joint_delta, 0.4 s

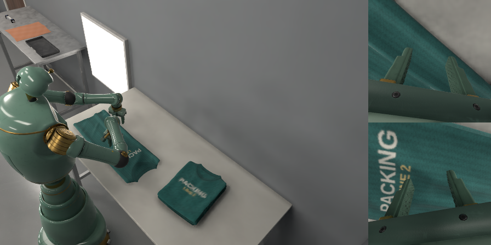R joints 50 26 -72 103 92 -115 81, 385 -92 79, -3 2 -100, -43 90 3, 53. L joints 56 7 -56 61 77 -112 -77, 543 91 79, 5 5 -100, 43 -90 -3, 54. Torso joints 400. Base. Camera -231 -1263 1496, 53 50 -68, 72 -69 5

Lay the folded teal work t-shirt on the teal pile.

R474430461504447482728503 L505440463446445582349503 B500500500
